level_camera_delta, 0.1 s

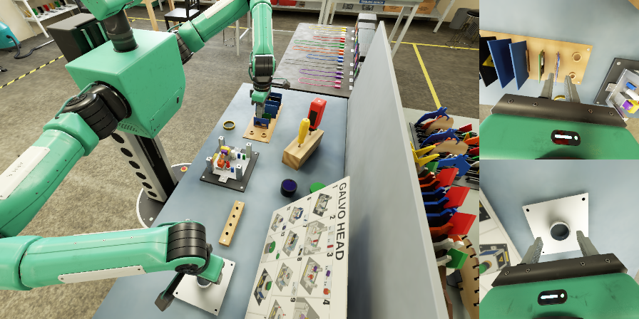R -110 618 147, 0 100 1, -94 0 34, 70. L 72 575 760, -1 100 1, -38 1 -92, 22. Base. Camera 666, -2 75 66, 100 3 0

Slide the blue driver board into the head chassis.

R500500500 L505506506500495500500 B500500500
